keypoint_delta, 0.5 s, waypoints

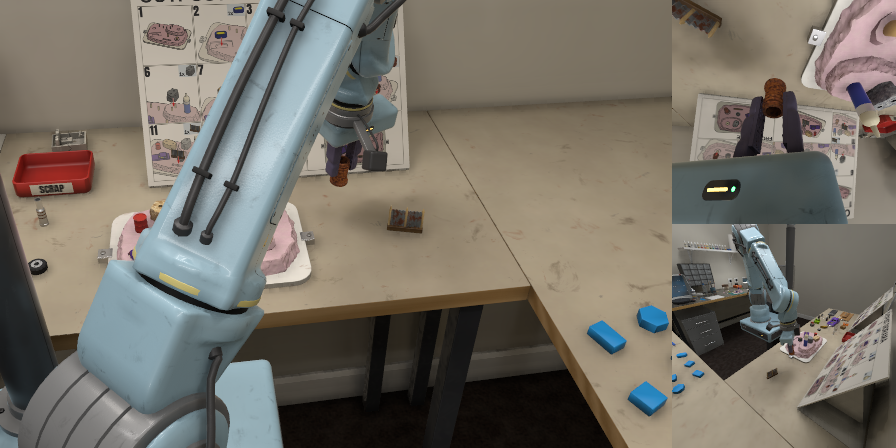R 22 523 807, -9 99 13, -80 0 -60, 21. Camera 631, 3 61 79, 100 -4 0

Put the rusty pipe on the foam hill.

R459505389456487534469487536
